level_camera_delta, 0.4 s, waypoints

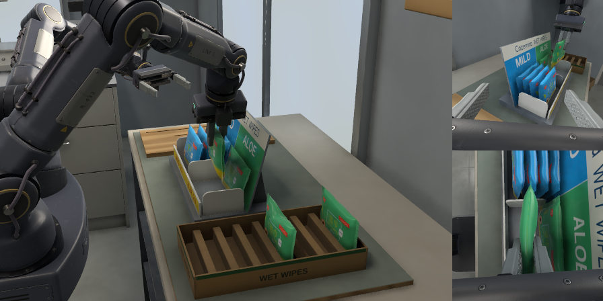R -31 428 1105, -11 93 36, 95 0 30, 15. L -169 409 1470, 66 19 -72, -74 0 -68, 110. Base. Camera 611, -1 38 92, 100 2 0

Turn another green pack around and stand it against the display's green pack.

R509560502501491499498 L500500500 B500500500
